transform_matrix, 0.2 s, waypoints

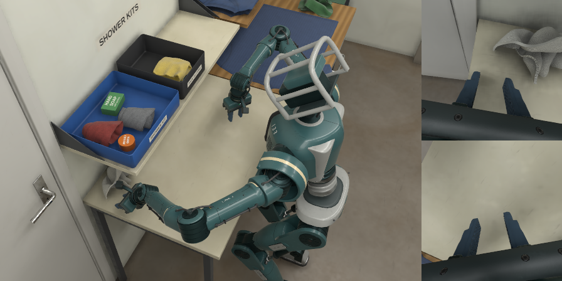R 346 -156 912, 8 -5 -100, 57 82 0, 40. L 602 360 821, 68 -5 -73, -8 -100 -1, 39. Base. Camera -107 1062 2255, 28 -59 -76, -91 -41 -1
right matrix: -0.819 0.569 0.075 0.346 0.566 0.822 -0.054 -0.156 -0.093 -0.002 -0.996 0.912; gripper: 0.040
left matrix: 0.725 -0.077 0.684 0.602 -0.061 -0.997 -0.048 0.360 0.686 -0.006 -0.728 0.821; gripper: 0.039
base: 0.000 0.000 0.000

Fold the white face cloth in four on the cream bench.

left matrix: 0.721 -0.123 0.682 0.615 -0.122 -0.991 -0.050 0.360 0.682 -0.047 -0.730 0.818; gripper: 0.037
